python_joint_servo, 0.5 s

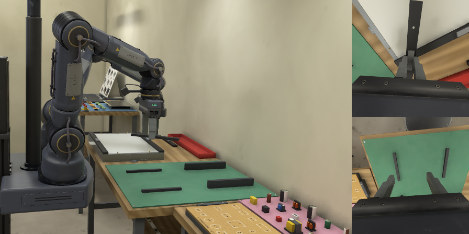R joints -4 1 11 115 -21 71 23, 338 -201 186, 0 0 -100, 1 100 0, 72. L joints 4 31 16 92 -31 65 -9, 491 194 105, 0 0 -100, 56 83 0, 13. Torso joints 446. Base. Camera -70 -1522 465, 35 92 -15, 94 -35 6
right.servo_j([-0.076, 0.012, 0.191, 1.999, -0.358, 1.246, 0.410])
right.gripper.move(0.072)
left.servo_j([0.075, 0.537, 0.281, 1.609, -0.545, 1.139, -0.163])
left.gripper.move(0.013)
torso.move(0.446)
base.move(0.000, 0.000, 0.000)

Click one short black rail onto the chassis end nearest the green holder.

left.servo_j([-0.004, 0.397, 0.218, 1.841, -0.502, 1.048, 0.261])
left.gripper.move(0.000)
